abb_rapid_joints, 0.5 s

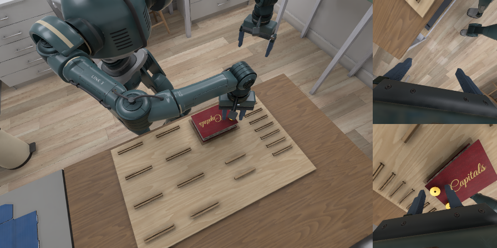R joints 83 8 -88 66 -97 89 119, 531 -8 69, 0 -1 -100, -87 -49 0, 49. L joints 115 56 -122 102 102 -76 128, 461 300 120, 1 0 -100, -100 4 -1, 110. Torso joints 387. Base. Camera 648 -397 700, -33 37 -86, 83 56 -8
T_ROB_R: MoveAbsJ [83.4,7.8,-88.0,66.5,-96.7,88.9,119.4], vmax, fine, tool0;
T_ROB_R: g_MoveTo 48.7;
T_ROB_L: MoveAbsJ [115.4,55.9,-122.4,101.8,101.6,-76.4,128.5], vmax, fine, tool0;
T_ROB_L: g_MoveTo 110.0;
Set_torso [387.1];
Set_base [0.0,0.0,0.0];

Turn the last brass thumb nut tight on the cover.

T_ROB_R: MoveAbsJ [89.9,15.9,-83.8,78.1,-91.5,96.6,122.8], vmax, fine, tool0;
T_ROB_R: g_MoveTo 60.0;
T_ROB_L: MoveAbsJ [115.4,55.8,-122.4,101.8,101.6,-76.4,128.6], vmax, fine, tool0;
Set_base [0.0,-0.1,0.0];
